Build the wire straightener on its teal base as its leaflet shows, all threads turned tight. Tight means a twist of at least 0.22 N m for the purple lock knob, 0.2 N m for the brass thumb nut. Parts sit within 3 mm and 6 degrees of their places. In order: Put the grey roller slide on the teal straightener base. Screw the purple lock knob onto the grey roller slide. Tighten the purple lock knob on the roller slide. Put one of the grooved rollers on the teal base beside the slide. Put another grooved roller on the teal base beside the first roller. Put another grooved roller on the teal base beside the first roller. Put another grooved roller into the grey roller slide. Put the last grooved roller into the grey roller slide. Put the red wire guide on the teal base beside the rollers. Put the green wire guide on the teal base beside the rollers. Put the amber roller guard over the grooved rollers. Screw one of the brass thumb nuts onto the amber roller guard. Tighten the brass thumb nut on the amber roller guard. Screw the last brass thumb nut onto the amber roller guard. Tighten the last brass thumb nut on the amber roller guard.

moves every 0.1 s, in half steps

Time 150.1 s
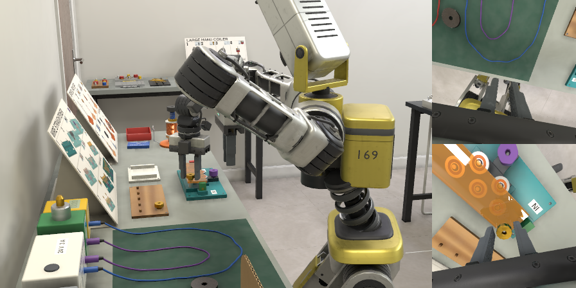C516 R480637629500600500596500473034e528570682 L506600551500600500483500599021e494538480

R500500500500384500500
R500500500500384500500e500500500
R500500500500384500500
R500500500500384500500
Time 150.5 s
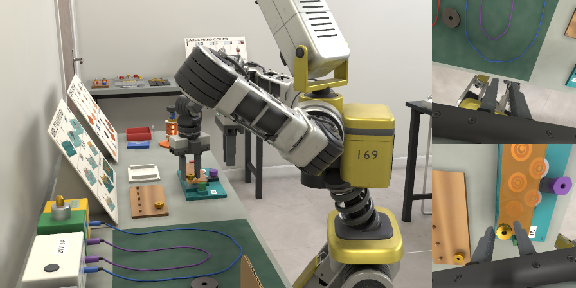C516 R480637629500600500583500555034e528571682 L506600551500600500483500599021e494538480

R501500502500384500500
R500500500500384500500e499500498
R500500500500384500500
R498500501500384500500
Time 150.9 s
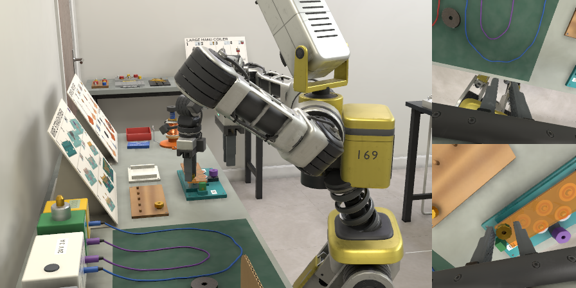C516 R480637630500600500513500599034e528572683 L506600551500600500483500599021e494538480

R500500500500384500500e500500500
R500500500500388500500
R500500500500422500500
R500500500500468500466
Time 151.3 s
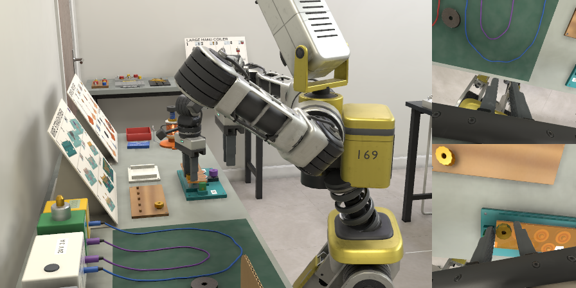C516 R480637630500600500449500586034e528572683 L506600551500600500483500599021e494538480

hold
R498500501
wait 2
R498500501500538500500
R498500501500584500500
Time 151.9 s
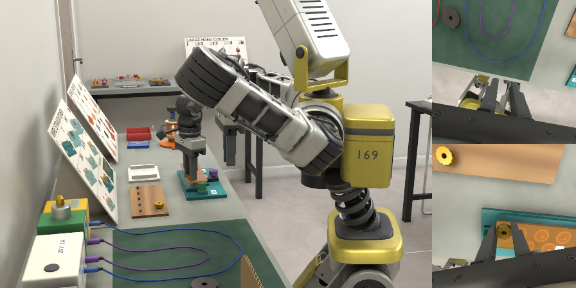C516 R480637629500600499451500587025e528572683 L506600551500600500483500599021e494538480

R498500501502610499500e500492500
R498500501502618499500
R498500501500618500500
R498500501501618502500
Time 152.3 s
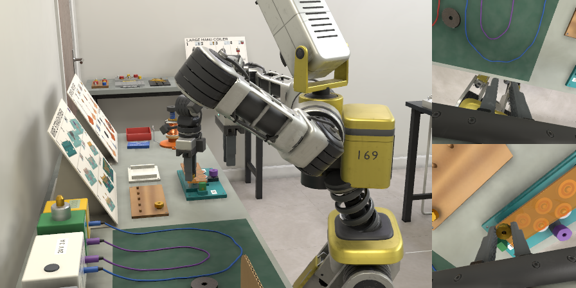C516 R480637629500600500538500593025e528572682 L506600551500600500483500599021e494538480

R498500501501618502500e499494498
R498500501500618500500
R498500501500618500500
R500500503500618500500
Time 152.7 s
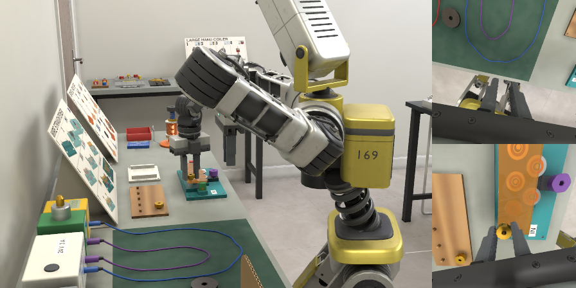C516 R480637629500600500595500532025e528571682 L506600551500600500483500599021e494538480

R500500503500618500500e499496498
R500500503500618500500
R500500503500618500500
R501500502500618500500e502494499
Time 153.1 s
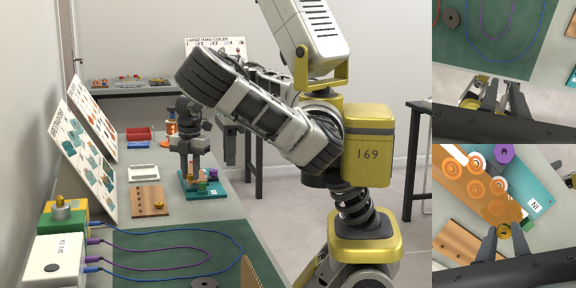C516 R480637629500600500587500450025e528571682 L506600551500600500483500599021e494538480

R501500502502618499500
R501500502502618499500
R501500502500618500500
R500500500500618500500e500492500
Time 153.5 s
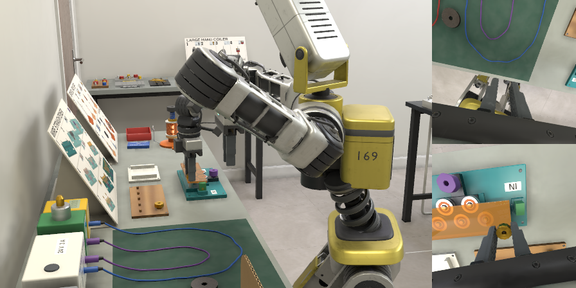C516 R480637629500600500529500404025e528570682 L506600551500600500483500599021e495538480

R500500500500616500500
R500500500499616498500
R500500500499616498500
R500500500500616500500e503490500
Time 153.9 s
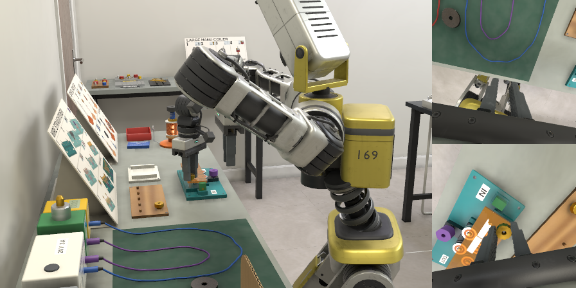C516 R480637629500600500438500422025e528570682 L506600551500600500483500599021e494538480

R500502500500616500500
R500502500500616500500
R500502500500618500500
R500502500500614500500
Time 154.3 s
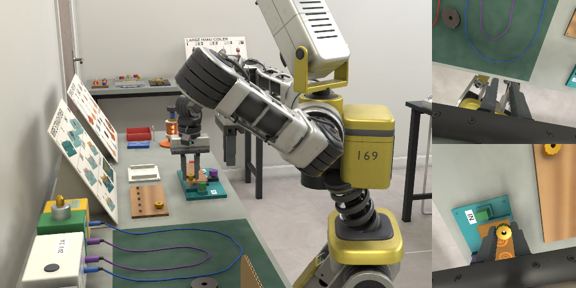C516 R480637630500600500401500485025e528569682 L506600551500600500483500599021e494538480

R500502500500578500500
R500500500500532500500
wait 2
R500500500500500500510
R500500500500500500509
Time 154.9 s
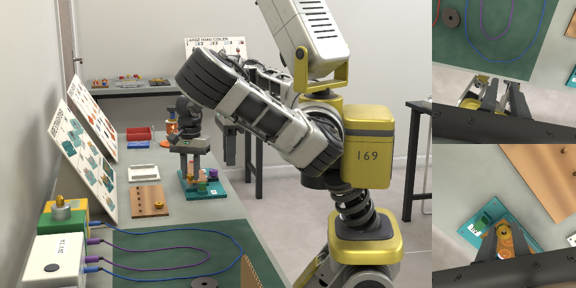C516 R480638630500600500405500530025e528569682 L506600551500600500483500599021e494538480

hold
hold
hold
hold
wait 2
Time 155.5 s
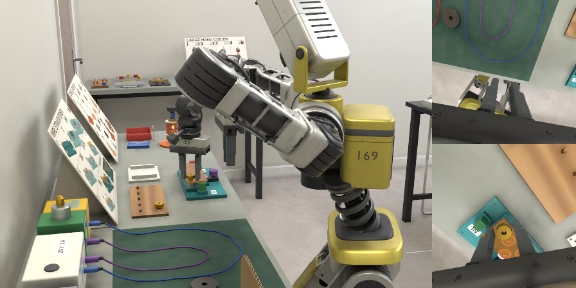C516 R480638630500600500405500530034e528569682 L506600551500600500483500599021e494538480

R500500500500482500500e499494498
R500500500500438500500
R500500500500402500500
R500502500500388500500
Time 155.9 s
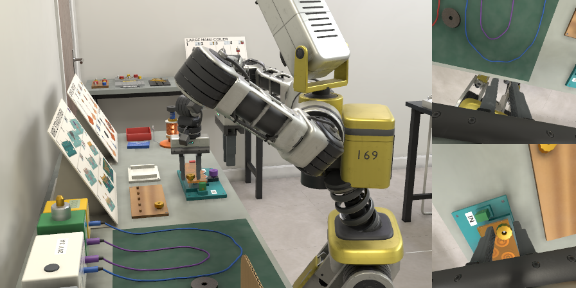C516 R480638629500600500402500481034e528569682 L506600551500600500483500599021e494538480

R498500501500384500500e500500500
R500500500500382500500
R500500500500384500500
R500500500500384500500
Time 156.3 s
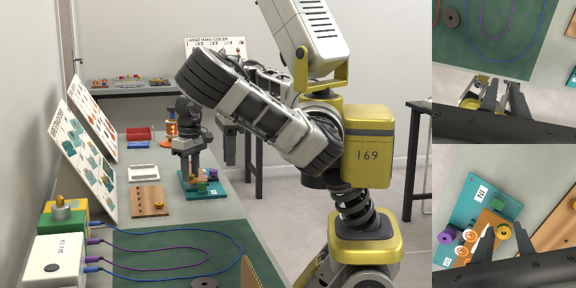C516 R480638630500600500450500413034e528569682 L506600551500600500483500599021e494538480

R500500500500384500500e500500500
R500500500500384500500
R500500500500384500500
R500500500500384500500
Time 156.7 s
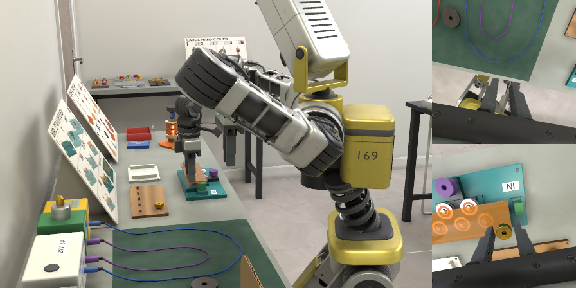C516 R480638630501600500533500405034e528570682 L506600551500600500483500599021e494538480

R500500500498384501500e500502500
R500500500500384500500
R500500500500384500500
R500502500500384500500e500500500
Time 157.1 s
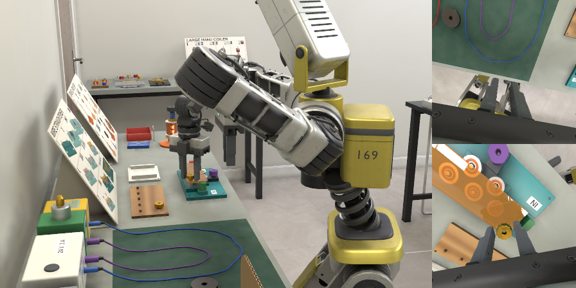C516 R480638629500600500593500463034e528571682 L506600551500600500483500599021e494538480

R501500502500384500500
R500498500500382500500
R500500500500382500500
R500500500500384500500e500500500
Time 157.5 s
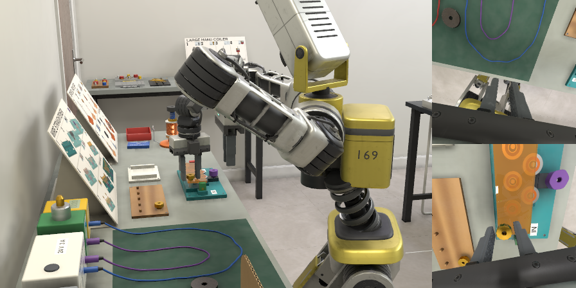C516 R480638630500600500589500546034e528572682 L506600551500600500483500599021e494538480

R500500500500384500500
R500500500500384500500
R500502500500384500500
R500500500500384500500e499498498
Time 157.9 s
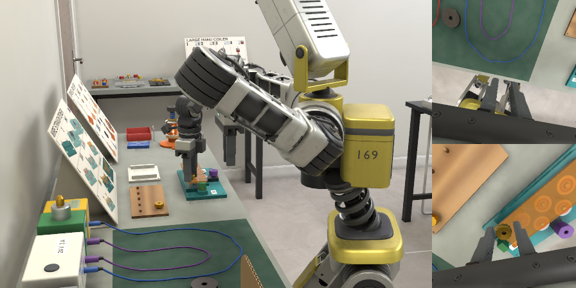C516 R480638630500600500534500594034e528572683 L506600551500600500483500599021e494538480

R500500500500384500500
R500500500500384500500
R500500500500402500500
R498500501500446500500
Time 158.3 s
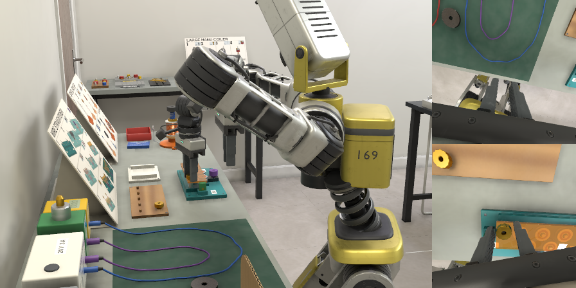C516 R480638629500600500451500587034e528573683 L506600551500600500483500599021e494538480

R498500501500482500466
hold
hold
hold
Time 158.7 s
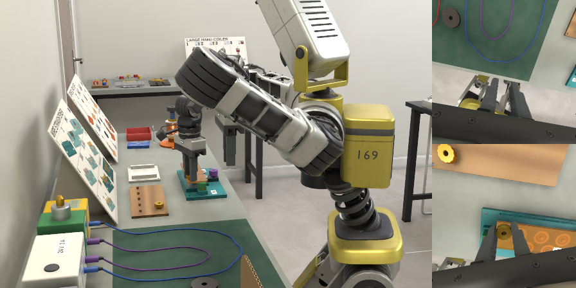C516 R480638629500600500448500586025e528573683 L506600551500600500483500599021e494538480

R500500500501520502500
R500500500501564502500e498492497
R501500502500602500500
R501500502500616500500
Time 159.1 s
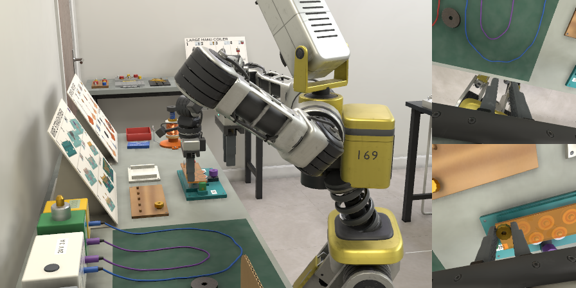C516 R480638629499600500498500600025e528572683 L506600551500600500483500599021e494538480

R501500502500618500500
R500500500499618498500e499494498
R500500500499618498500
R500500500500620500500
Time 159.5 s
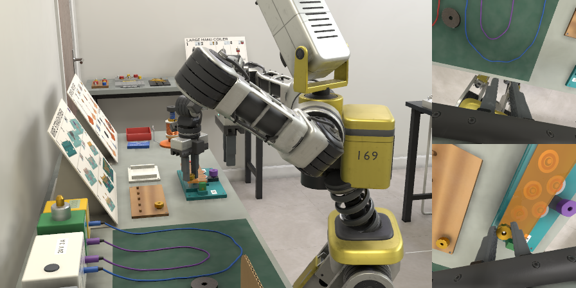C516 R480638629500600500575500566025e528571682 L506600551500600500483500599021e494538480

R500500500500620500500
R500500500500618500500e499494498
R500500500500618500500
R500500500500620500500
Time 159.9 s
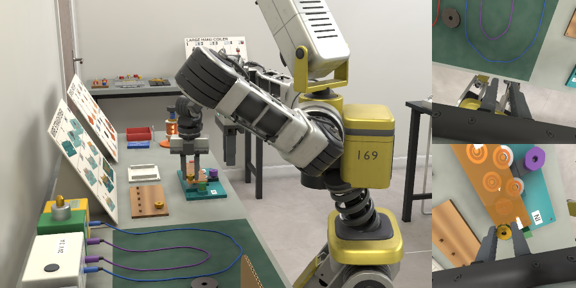C516 R480638630500600500600500496025e528571682 L506600551500600500483500599021e494538480

R500500500498620501500
R500500500492618506500e513500508
R500500500488618511500
R498500501489618516500
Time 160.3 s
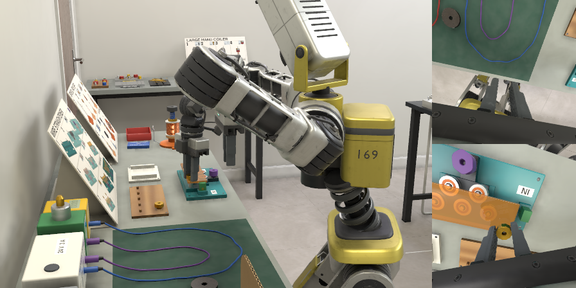C516 R480638629493600496552501415025e531571684 L506600551500600500483500599021e494538480

R498500501492618516500e516500508
R498500501496616518500
R498500501499614516500
R500500503500612507500e478492487
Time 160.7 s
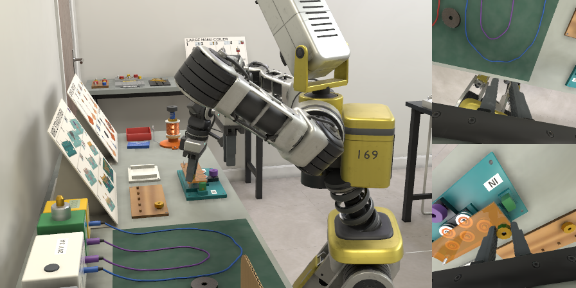C516 R479638630482598506471500404025e532571685 L506600551500600500483500599021e494538480

R501500502500608503500
R501500502498602501500
R501500502498592501500
R500500500500582500500
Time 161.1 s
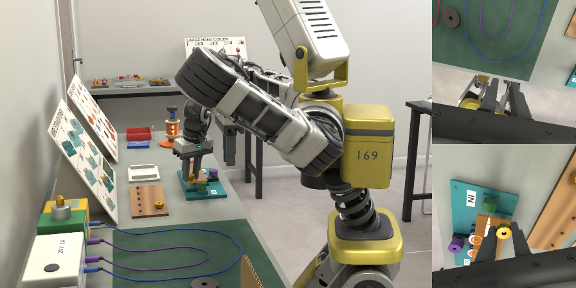C516 R479638630488598515420500440025e526570681 L506600551500600500483500599021e494538480

R502502499500568500500
R502502499500546500500
R500500500500526500500e494494495
R500500500500518500500
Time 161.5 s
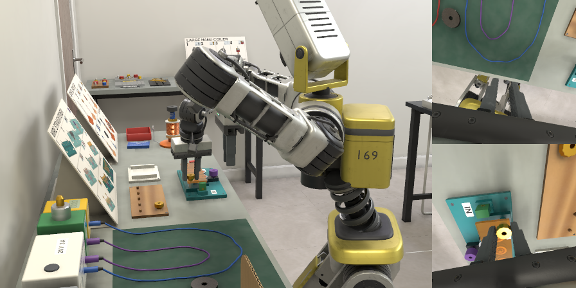C516 R480638630495598519404500473025e523570678 L506600551500600500483500599021e494538480

R500502500500516500500
R500502500500516500500
R500500500498514501500
R500500497
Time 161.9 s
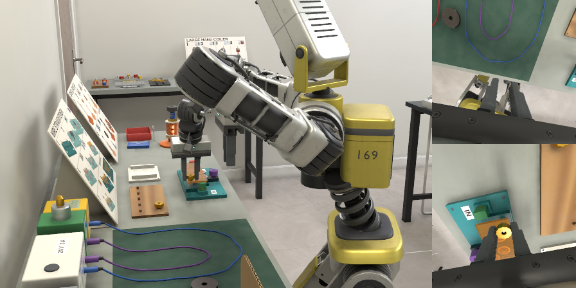C516 R480638630497598519401500483025e522570678 L506600551500600500483500599021e494538480

hold
R500500497500500500500
hold
R500500497500504500500
R500500497500518500500
R500500497500532500500
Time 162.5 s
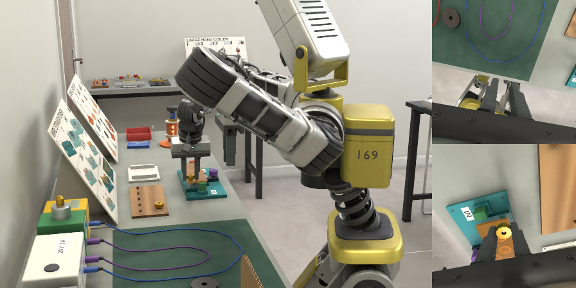C516 R480638630498598520401500488025e522570678 L506600551500600500483500599021e494538480

R500500497500538500500
R500500497498534501500
R500500497498520501500
hold
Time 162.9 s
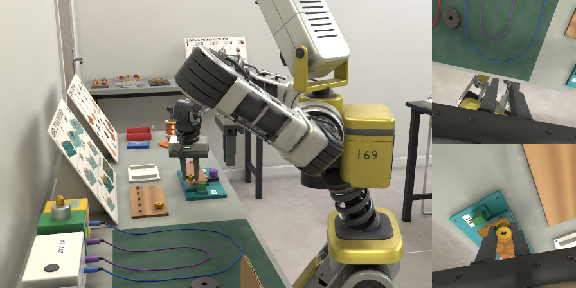C516 R480638630502598520400500509025e521571677 L506600551500600500483500599021e494538480

hold
R499500496500502500510
R498500497500502500509
R499502498
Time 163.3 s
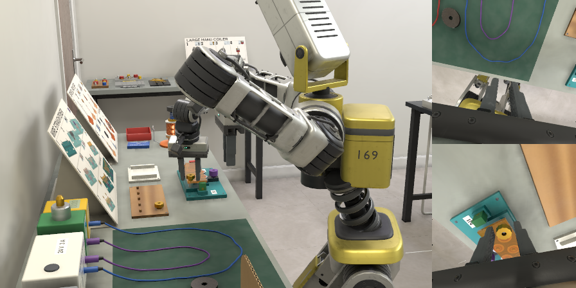C516 R480638630502598520401500511034e520571676 L506600551500600500483500599021e494538480

hold
R500494500
R499476498
R495462494498490501500
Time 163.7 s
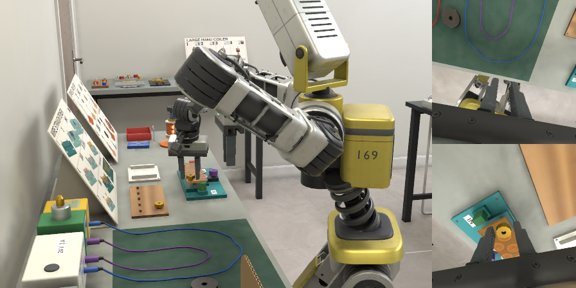C516 R479636630502598520401500511033e520570676 L506600551500600500483500599021e494538480

R489468486497464500500
R485484479496442498500e494488492
R478496474495430496500
R476500471495426496500
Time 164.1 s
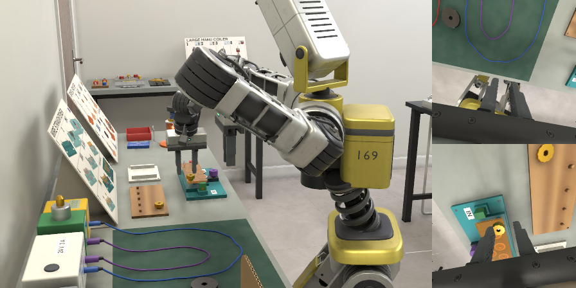C516 R476631625497599517403501475033e519568675 L506600551500600500483500599021e494538480

R477502469495424496500
R477500469496424498500
R477500469494426499500
R479500468493426498500
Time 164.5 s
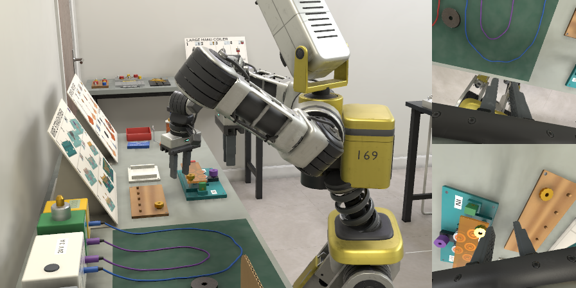C516 R472631619492599510431501427033e517569673 L506600551500600500483500599021e494538480

R479500468495424496500e488498487
R479500468496424495500e484502485
R480500470499426496500e481504481
R481500471501426494500
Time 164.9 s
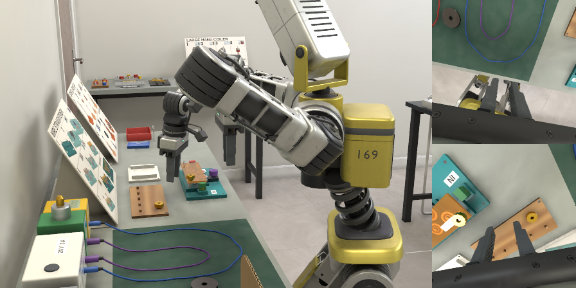C516 R468631613492600503473501404033e513570670 L506600551500600500483500599021e494538480

R481500471501424494500
R481500471501424494500
R481502471502426496500
R483502473502426496500
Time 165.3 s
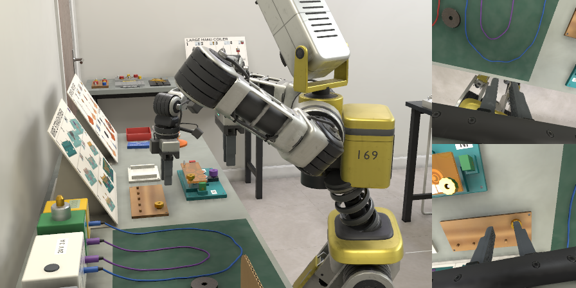C516 R464631607495600500528501404033e509571664 L506600551500600500483500599021e494538480

R485502476501424494500
R485508479501428494500
R483518477502440496500
R483528477502456496500
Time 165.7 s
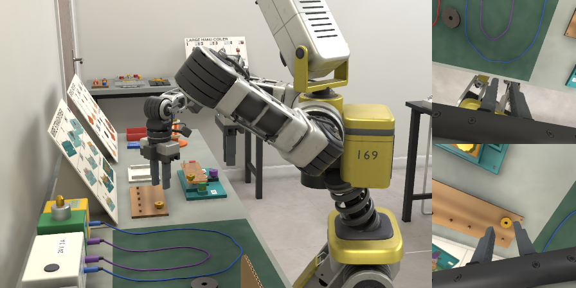C516 R461633602499600500573500431033e505573658 L506600551500600500483500599021e494538480

R491538487502476499500
R498540497
hold
R500508500
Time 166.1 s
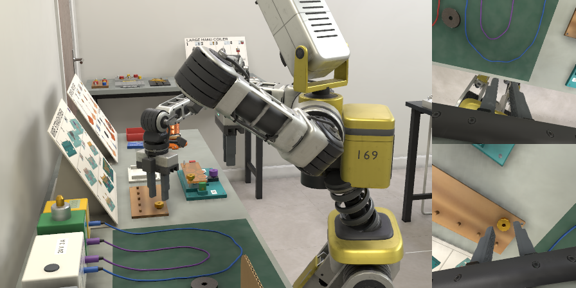C516 R459640599500600501583500443033e503577656 L506600551500600500483500599021e494538480

hold
hold
R500512500
R500524500
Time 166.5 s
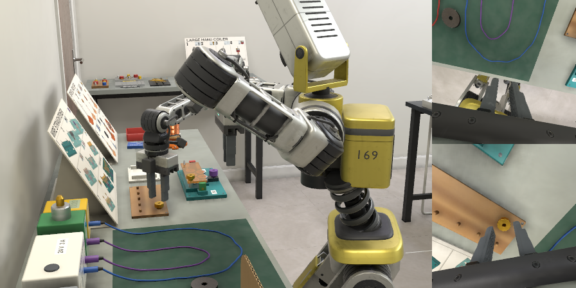C516 R459641599500600500582500443033e503577656 L506600551500600500483500599021e494538480

R500528500
R500524500
R500516500
R500506500500500500467
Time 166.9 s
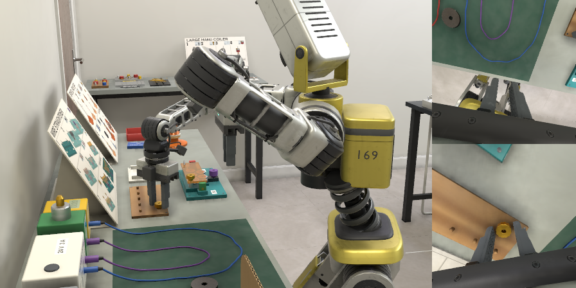C516 R459646599500600500582500443033e503580655 L506600551500600500483500599021e494538480

hold
R500500500
hold
R500496500
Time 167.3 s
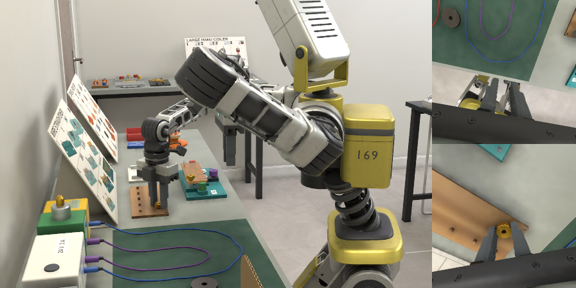C516 R459647599500600500582500443025e503580655 L506600551500600500483500599021e494538480

R500480500
R500458503
R502434513e509460513
R506422528500496500500
